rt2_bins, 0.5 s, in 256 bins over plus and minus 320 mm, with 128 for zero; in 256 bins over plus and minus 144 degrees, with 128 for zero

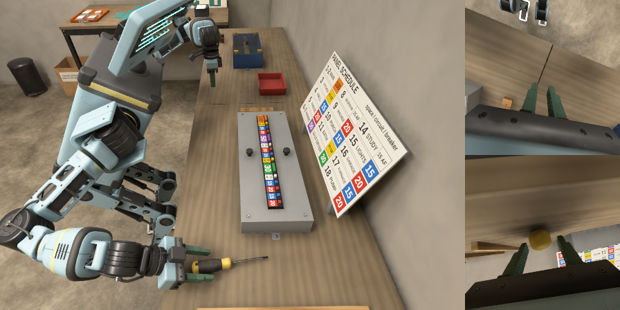R 315 -625 887, 85 3 -53, -4 100 0, 58. L 420 180 973, -1 0 -100, 2 100 0, 20. Base. Camera 350 -949 1565, 10 73 -68, 99 -15 -2

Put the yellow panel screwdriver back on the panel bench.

0 117 128 166 128 128 128 120 128 128 128 128 128 128 210 128 128 128
